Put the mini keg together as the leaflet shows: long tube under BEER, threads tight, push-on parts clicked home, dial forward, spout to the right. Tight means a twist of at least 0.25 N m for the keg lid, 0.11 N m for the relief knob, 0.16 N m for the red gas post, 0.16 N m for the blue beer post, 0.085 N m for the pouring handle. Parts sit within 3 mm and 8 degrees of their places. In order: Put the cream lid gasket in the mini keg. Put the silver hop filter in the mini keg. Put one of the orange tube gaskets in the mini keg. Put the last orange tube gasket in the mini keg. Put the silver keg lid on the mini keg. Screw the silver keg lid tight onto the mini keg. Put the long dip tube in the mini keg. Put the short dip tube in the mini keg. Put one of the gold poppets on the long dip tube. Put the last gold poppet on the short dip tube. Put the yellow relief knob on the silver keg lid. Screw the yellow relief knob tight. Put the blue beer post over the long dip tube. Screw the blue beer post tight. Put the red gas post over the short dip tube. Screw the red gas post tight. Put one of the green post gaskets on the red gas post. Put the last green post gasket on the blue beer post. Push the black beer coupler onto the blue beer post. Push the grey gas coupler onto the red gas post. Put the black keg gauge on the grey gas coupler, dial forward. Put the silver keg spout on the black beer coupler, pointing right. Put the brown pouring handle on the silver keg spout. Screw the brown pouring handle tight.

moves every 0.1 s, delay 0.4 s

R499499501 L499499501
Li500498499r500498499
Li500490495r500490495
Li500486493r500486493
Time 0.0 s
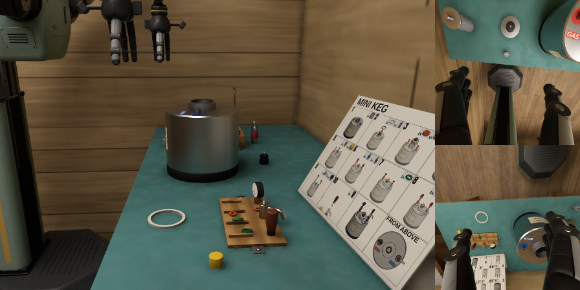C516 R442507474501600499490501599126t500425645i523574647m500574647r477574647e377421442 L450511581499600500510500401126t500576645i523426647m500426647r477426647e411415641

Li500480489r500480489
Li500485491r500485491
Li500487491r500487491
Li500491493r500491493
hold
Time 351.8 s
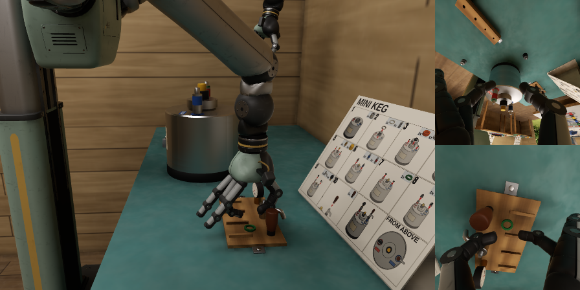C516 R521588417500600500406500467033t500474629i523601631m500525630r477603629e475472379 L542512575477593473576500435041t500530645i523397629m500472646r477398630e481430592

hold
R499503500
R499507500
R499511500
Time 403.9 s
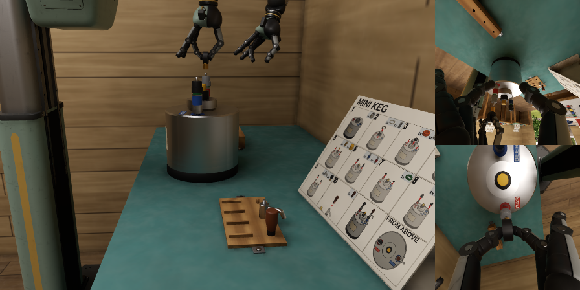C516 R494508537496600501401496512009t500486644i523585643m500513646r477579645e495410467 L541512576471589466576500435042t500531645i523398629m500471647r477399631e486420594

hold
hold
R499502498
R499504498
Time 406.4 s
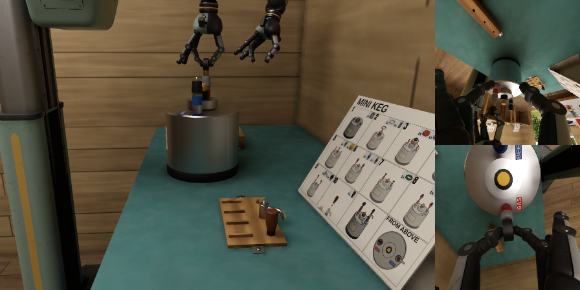C516 R495512537497600501401496512014t500485644i523585643m500516647r477577645e496412467 L541512576471589466576500435042t500531645i523398629m500471647r477399631e486420594

R502482489500498500500t500494500i500510494m500505500r500512494
R505484479500496500500t500492500i500511492m500507500r500512493
R509494466500494500500t500492500i500510492m500508500r500511492
R513505456500491500500m500505500r500510492e504496466
R515511451500490500500i500506494r500508493e504498463
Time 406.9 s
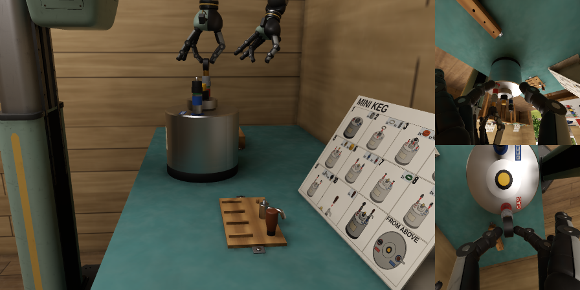C516 R495508537497600501401496512020t500481644i523589640m500518646r477585641e495409465 L542512576471589465576500435042t500531645i523398629m500471647r477399631e486420594

R515512451500491499500r500505496
R514514453500491499500i500504496
R514517453500491500500i500504496
R513520455500490500500i500504496r500501499
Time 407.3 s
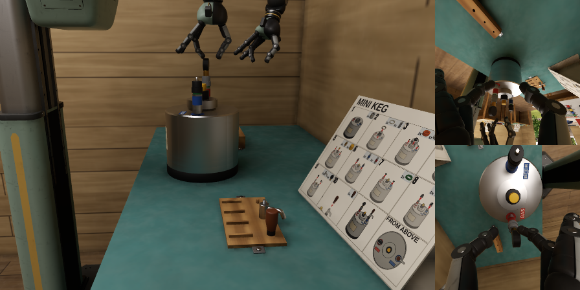C516 R501508518497600501400497499035t500473644i523599633m500526646r477599632e496406449 L542512575471589466576500435042t500531645i523398629m500471647r477399631e487420594

R513523456500489499500e499509471
R513526457500489499500e499510475
R512528459500489499500
R512530461500490499500i500504496
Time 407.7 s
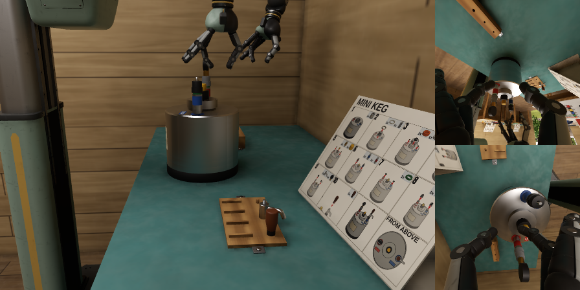C516 R507514500497600501401497486036t500473644i523598633m500526646r477602630e497409432 L541512576471589465576500435042t500531645i523398629m500471647r477399631e486420594

R512531461500491499500e500523475
R512531461500490499500e499530472
R512531462500490499500e497533469
R511531461500490499500i500504496e495536470
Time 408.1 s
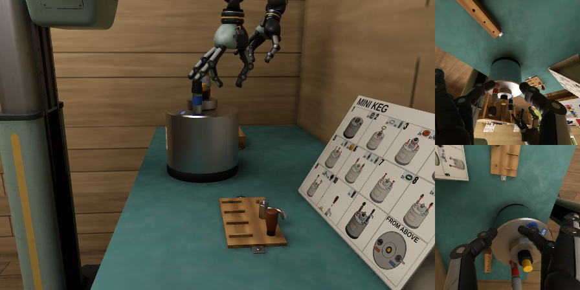C516 R514528480498600500405498468036t500473644i523598633m500526646r477602629e497415421 L541512575471589466576500435042t500531645i523398629m500471647r477399631e486420594

R512531461500490499500e493532472
R512531462500490499500e492529476
R512531462500490499500e490533477
R512531462500490499500i500504497e489531479 Le503503494
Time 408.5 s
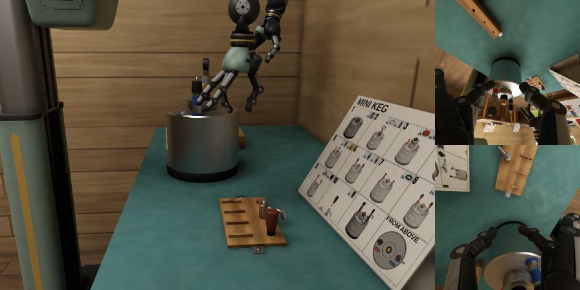C516 R519542463499600500411499454036t500473644i523597634m500526646r477602629e495429407 L542512575471589466576500435042t500531645i523398629m500471647r477399631e486420594

R511531462500490499500e489528483 Le503503494
R512529463500491499500e491525488
R510528466500492499500i500504496e495518494
R507524475501493499500
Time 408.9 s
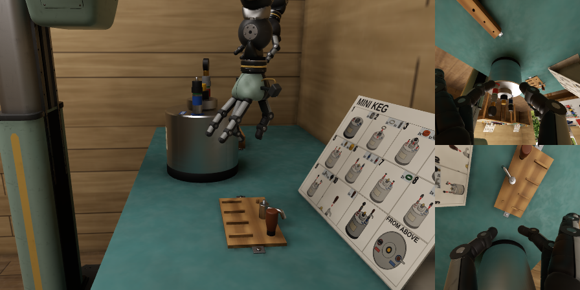C516 R525557446499600500420499441036t500473644i523597634m500526646r477602629e490442396 L541512575471589466576500435042t500531645i523398629m500471647r477399631e486420594

R504520485500496499500i500504497
R501517493500498499500i500502498
R500513499i500504496
R499507500i500502498
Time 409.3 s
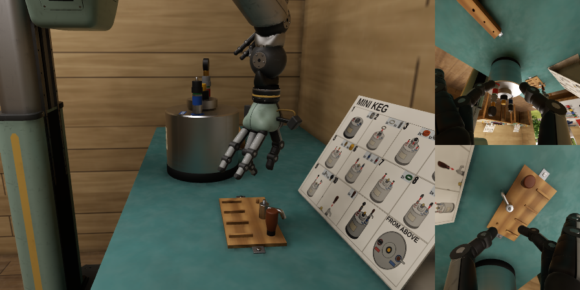C516 R530569431499600500428500431036t500473644i523599632m500526646r477602629e487450392 L542512575471589466576500435042t500531645i523398629m500471647r477399631e486420594

hold
hold
R499499501
hold
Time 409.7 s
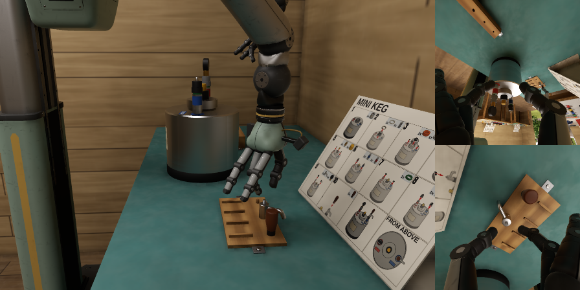C516 R531576429500600500429500430036t500473644i523602629m500526646r477602629e487454393 L542512575471589466576500435042t500531645i523398629m500471647r477399631e486421594

hold
hold
R499499500
hold
R499499501
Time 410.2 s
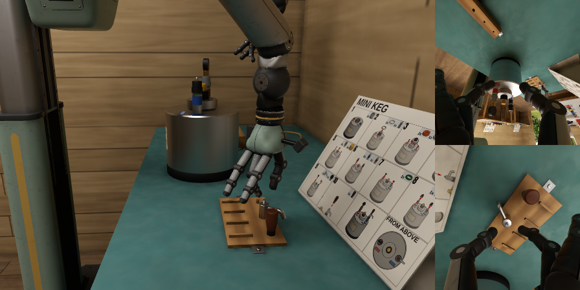C516 R531576429500600500429500430036t500473644i523603629m500526646r477602629e487454393 L542512575471589466576500435042t500531645i523398629m500471647r477399631e486421594

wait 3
R498504502
R497510503
R497517503e502516508
R498520503e500521507
R498518501e500518507
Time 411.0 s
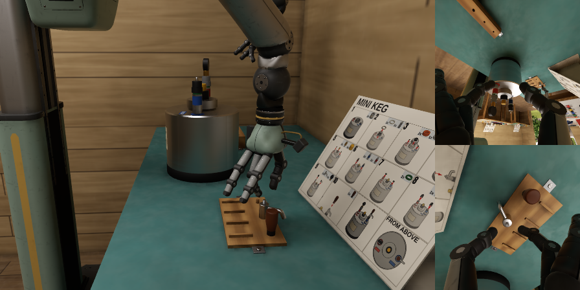C516 R531576430500600500429500430036t500473644i523603629m500526646r477602629e488454394 L542512575471589466576500435042t500531645i523398629m500471647r477399631e486421594

R499512500
R499505500
R498502500
hold
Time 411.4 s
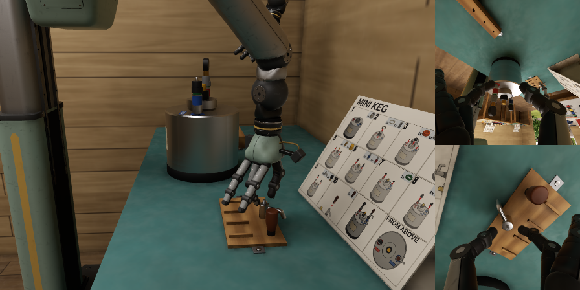C516 R530584431500600500429500430036t500473644i523603629m500526646r477602629e487461396 L542512575471589466576500435042t500531645i523398629m500471647r477399631e486420594

Rt500501500m500499500
Rt500504500m500496500
hold
Rm500496500
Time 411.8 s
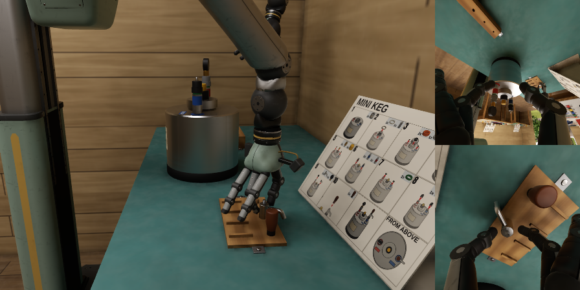C516 R530586431500600500429500430036t500473644i523603629m500526646r477602629e488462396 L541512575471589466576500435042t500531645i523398629m500471647r477399631e486420594

Rt500504500m500496500
Rt500504501m500496501
Rm500496501
Rt500504500m500495500
Rt500505500m500494500
Rt500505500m500494500
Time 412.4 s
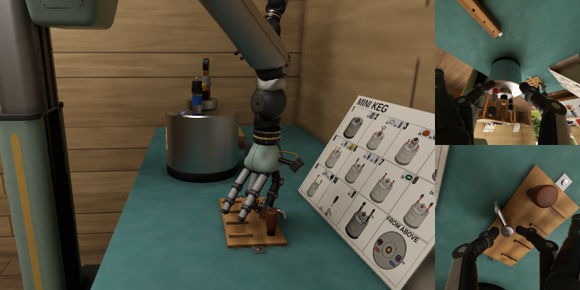C516 R530586431500600500429500430025t500478644i523603629m500520646r477602629e488462396 L542512575471589466576500435042t500531645i523398629m500471647r477399631e486420594

Rt500505498i500499501m500492497
Rt500513494i500495505m500478489r500498502
Rt500522489i500494505m500466480r500496504
Rt500524488i500494505m500465479r500494505
Rt500524488i500494505m500465479r500494505
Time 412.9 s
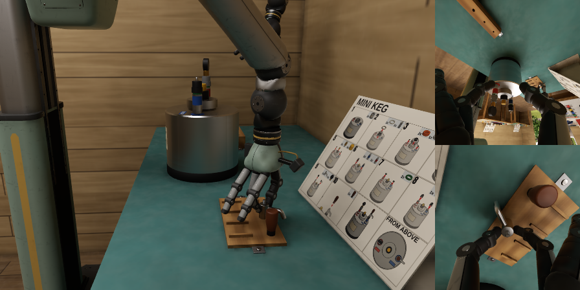C516 R530586431500600500429500430018t500481645i523603629m500517648r477602629e488462396 L542512575471589466576500435042t500531645i523398629m500471647r477399631e486420594

Ri500494505r500494505
Ri500493505r500493505
Rr500493504
Rr500493504
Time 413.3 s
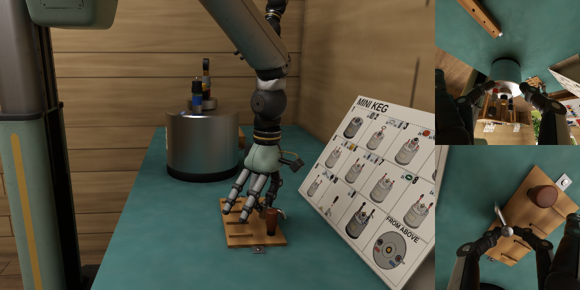C516 R530586431500600500429500430015t500483644i523596634m500515646r477597633e488462396 L542512575471589466576500435042t500531645i523398629m500471647r477399631e486420594

Ri500496503r500493504
R499497500t500523489i500495503r500493504
R499492500
R499486500i500499500r500494503
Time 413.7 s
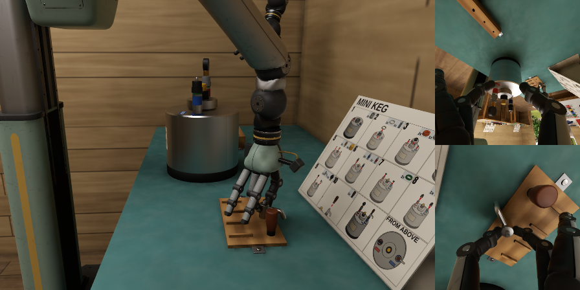C516 R530586431500600500429500430015t500483644i523590639m500515646r477590639e488462396 L542512575471589466576500435042t500531645i523398629m500471647r477399631e486420594

R499483500i500499500r500494503
R499484500i500498501
R500489500i500496502
R499496501
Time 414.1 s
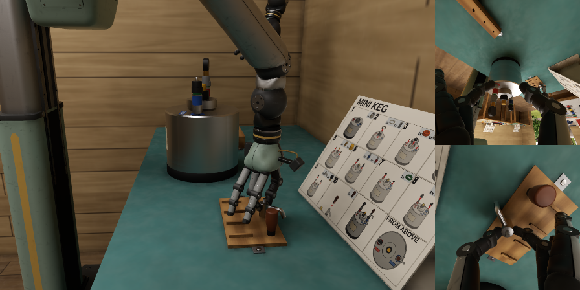C516 R530584431500600500429500430015t500483644i523585642m500515646r477583642e487460395 L542512575471589466576500435042t500531645i523398629m500471647r477399631e486420594

hold
Ri500497501
R499498500
R498492502
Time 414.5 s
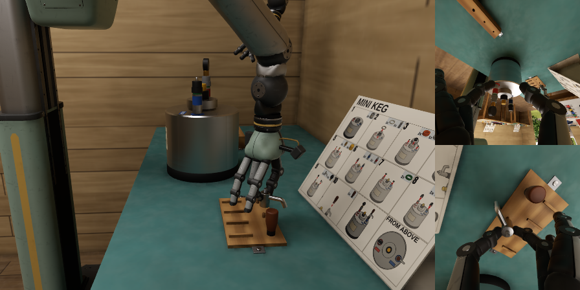C516 R530579431500600500429500430015t500483644i523582644m500515646r477578645e487458394 L541512575471589466576500435042t500531645i523398629m500471647r477399631e486420594

R496484505500502500500i500498501
R490475515500508500500
R483468524499514500500
R480464529499517500500
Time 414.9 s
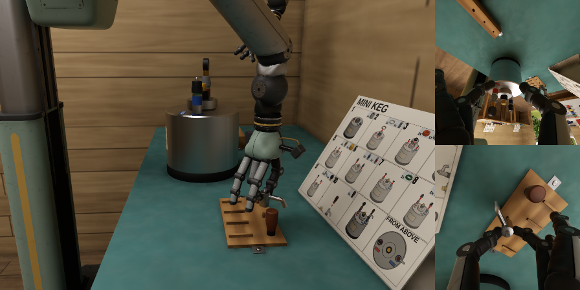C516 R530577431500600500429500430015t500483644i523579645m500515646r477578645e487457393 L542512575471589466576500435042t500531645i523398629m500471647r477399631e486420594

R479462531499518501500
R478462532500518501500
R479461533500517501500e509485510
R479461532499517501500
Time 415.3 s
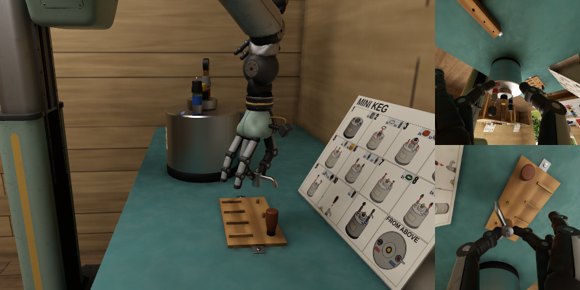C516 R524565440501600500417501444015t500483644i523578645m500515646r477578645e486453391 L542512575471589466576500435042t500531645i523398629m500471647r477399631e486420594

R479461532499518501500e513480517
R478461532500518501500e513473519 Le502502496
R478462532500518501500e513464524
R478461532500518501500e512459529
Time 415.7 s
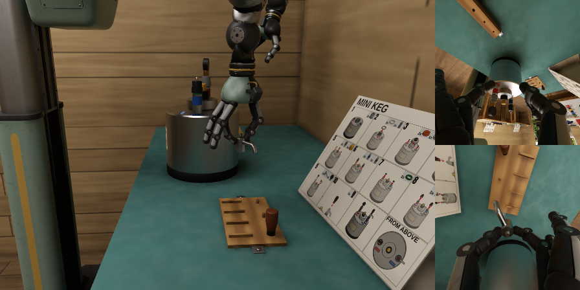C516 R514546456500600499404500471015t500483644i523577645m500515646r477578645e488446394 L542512575471589466576500435042t500531645i523398629m500471647r477399631e486420594

R479460532500518501500e509459531
R478461532500518501500e506463530
R478462532500517501500e504469528
R479461532500517501500e501466529
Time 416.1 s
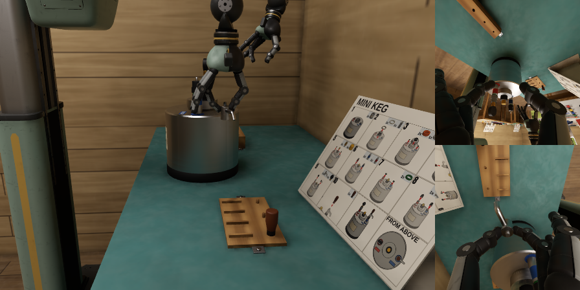C516 R505529470500600500400500498015t500483644i523577645m500515646r477578645e493431403 L542512575471589466576500435042t500531645i523398629m500471647r477399631e486420594

R479462530500518501500e498467528
R481466527500518501500e498476523
R484474523500516501500e499486519
R488489517500510501500
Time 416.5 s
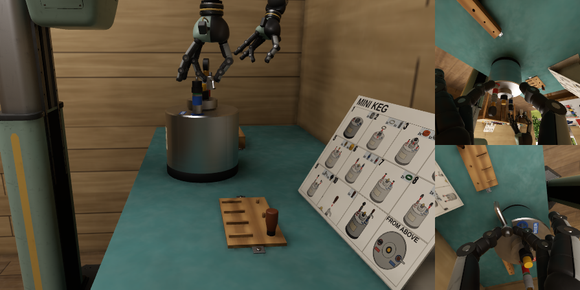C516 R496513484499600500403499525015t500483644i523577645m500515646r477578645e495415415 L542512575471589466576500435042t500531645i523398629m500471647r477399631e486420594

R492502511500504501500
R496510505
R498512501
R499508499
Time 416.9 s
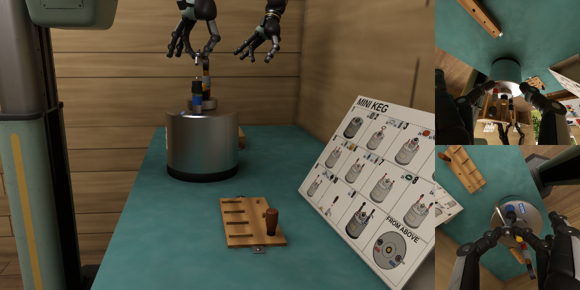C516 R489505494498600500410498543015t500483644i523577645m500515646r477578645e494407424 L541512576471589466576500435042t500531645i523398629m500471647r477399631e486420594

hold
hold
R498499499
hold
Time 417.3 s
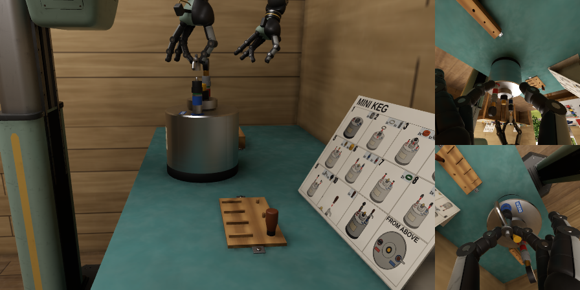C516 R489509495498600500410498543015t500483644i523577645m500515646r477578645e496410427 L542512575471589466576500435042t500531645i523398629m500471647r477399631e486420594

hold
hold
hold
hold
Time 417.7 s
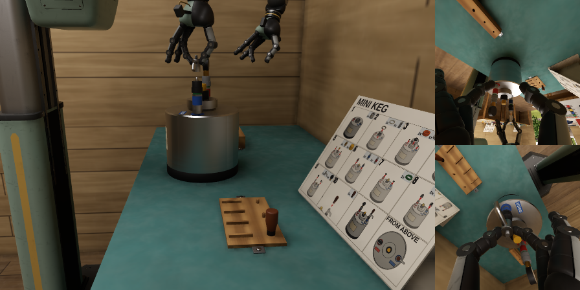C516 R489509495498600500410498543015t500483644i523577645m500515646r477578645e496410426 L542512575471589466576500435042t500531645i523398629m500471647r477399631e486420594

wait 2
R499503499
R499506499500499500500
R499507500
R500507500499499500500
R499506500
R499505500500499500500
hold
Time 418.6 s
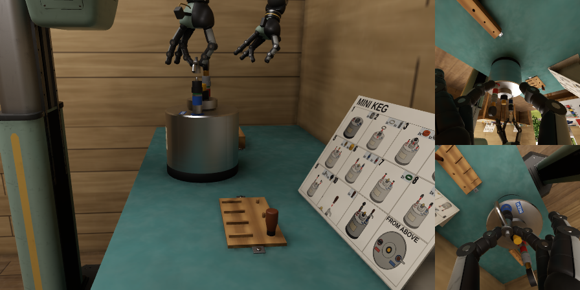C516 R489511495498600500409498542015t500483644i523577645m500515646r477578645e497412427 L542512575471589466576500435042t500531645i523398629m500471647r477399631e486420594

hold
hold
R499502499
R499504499
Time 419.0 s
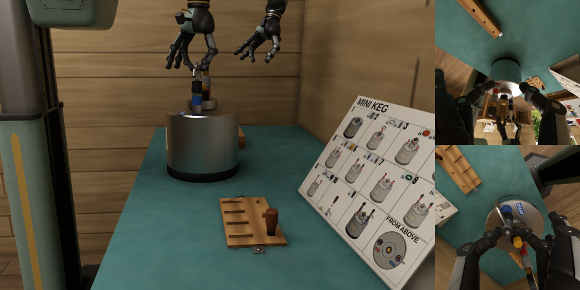C516 R489514495497600499409498541015t500483644i523577645m500515646r477578645e498413428 L542512576471589466576500435042t500531645i523398629m500471647r477399631e486420594

R498505499
R499505499
R499504499
hold
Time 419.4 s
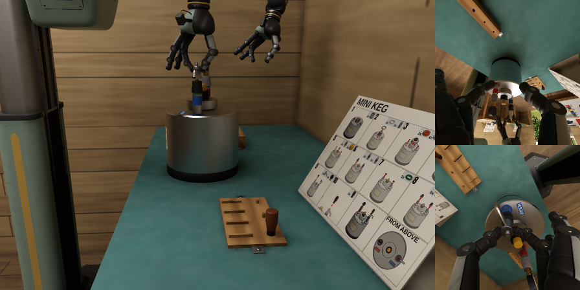C516 R489514495497600499409498541015t500483644i523577645m500515646r477578645e498414428 L541512576471589466576500435042t500531645i523398629m500471647r477399631e486420594

hold
R499501498
R499500498
R499498499
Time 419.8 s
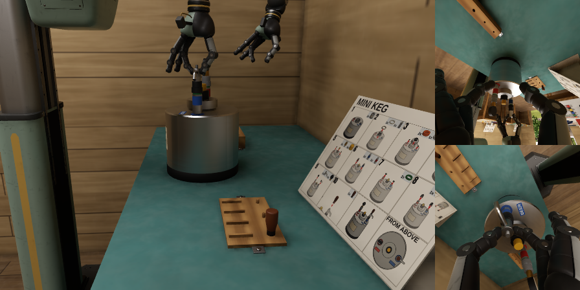C516 R489515495498600499409498541014t500483644i523577645m500515646r477578645e498415428 L541512576471589466576500435042t500531645i523398629m500471647r477399631e486420594

R498497499
hold
hold
R499499499t500518493m500472486
R499500498t500506498m500490496
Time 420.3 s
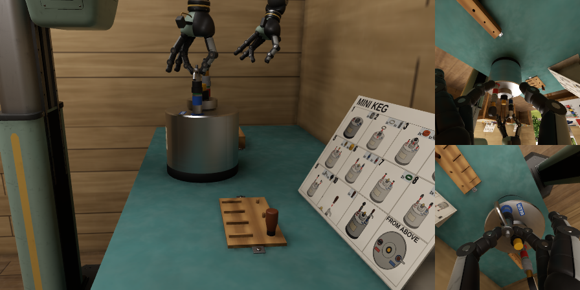C516 R489515495497600499409498541015t500483644i523577645m500515646r477578645e498415428 L542512576471589466576500435042t500531645i523398629m500471647r477399631e486420594

Rt500499500m500500501
Rm500501500
R499500499t500499500
R499499499m500500499
R498492499t500497499m500502499
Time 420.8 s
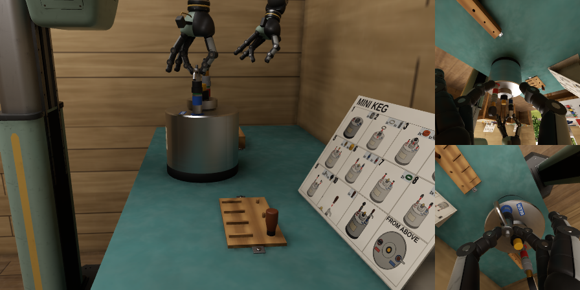C516 R489515495498600499409498541016t500482644i523577645m500516647r477578645e498415428 L541512576471589466576500435042t500531645i523398629m500471647r477399631e486420594

R498485497t500498499i500502499m500501499r500502499e495489496
R498481490t500495500i500505498m500505500r500505498
R498483481t500492501i500514492m500508500r500513493
R498493467500499500500t500492501i500518489m500508500r500514492
R499503456500498500500i500516489m500506500r500513491
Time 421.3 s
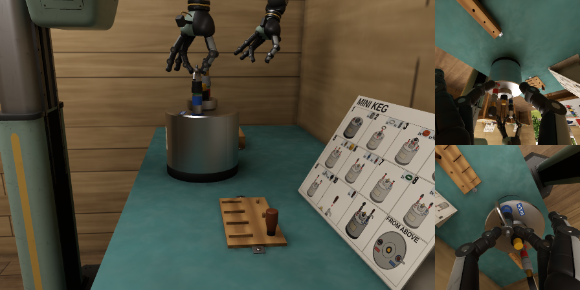C516 R489513495497600499409498541021t500480644i523577645m500519646r477578645e497412427 L542512576471589466576500435042t500531645i523398629m500471647r477399631e486420594

R500508450501498500500i500512491r500512491
R500510450500498500500i500507494r500509493e481509453
R503514452500498499500i500505496r500506496e480512458
R508518455500498499500r500503498e480517461
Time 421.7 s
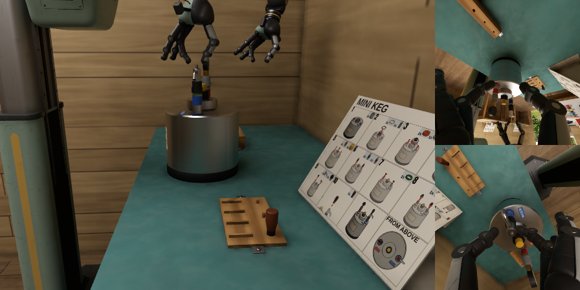C516 R489509481498600499408498540037t500472645i523594636m500527646r477592637e492411413 L541512576471589465576500435042t500531645i523398629m500471647r477399631e486420594

R513523459500498500500r500502498e482520467
R518526463500498499500
R522529467499498499500r500502499
R524531470499498499500
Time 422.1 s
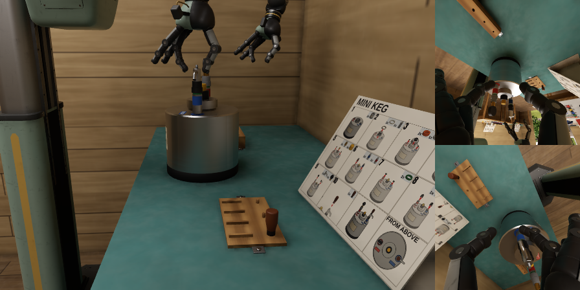C516 R491515460498600500407498537039t500471645i523602629m500528646r477601630e483417393 L541512575471589466576500435042t500531645i523398629m500471647r477399631e486420594

R525532473500498499500
R525533473500498499500
R525532473e499523495
R525531473500498498500e499521496
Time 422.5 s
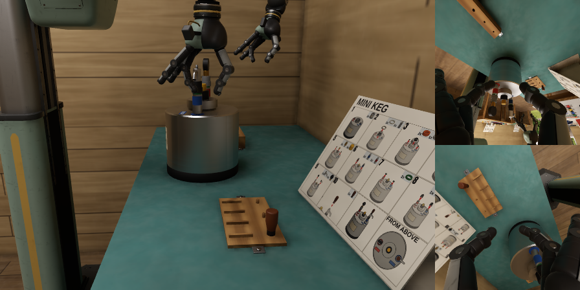C516 R501528445498600500406499534039t500471645i523602629m500528646r477603629e478426383 L542512575471589466576500435042t500531645i523398629m500471647r477399631e486420594

R525532473e499524497
R525532473500498499500e501524498
R525532473500498499500
R525531473500498499500
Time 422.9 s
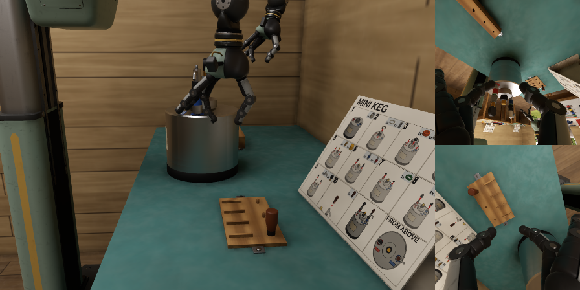C516 R511541434498600500405499532039t500471645i523602629m500528646r477603629e476435380 L542512575471589466576500435042t500531645i523398629m500471647r477399631e486420594

R523530474500498499500
R521527477
R515524483500499498500
R509520491
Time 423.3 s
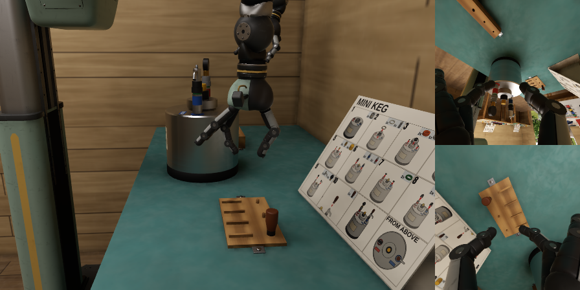C516 R522556422499600500404499529039t500471645i523602629m500528646r477603629e477444381 L542512575471589466576500435042t500531645i523398629m500471647r477399631e486420594

R503516496
R501513499
R499507500
hold
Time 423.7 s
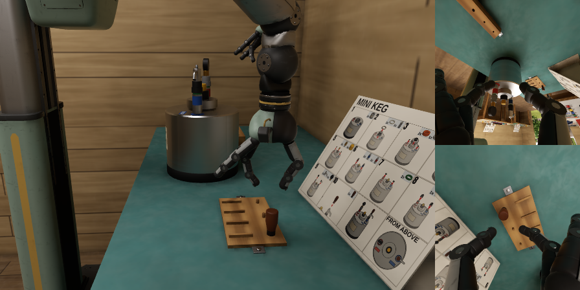C516 R531569412500600500404500527039t500471645i523602629m500528646r477603629e480450384 L542512575471589466576500435042t500531645i523398629m500471647r477399631e486420594

hold
hold
R499499501
hold
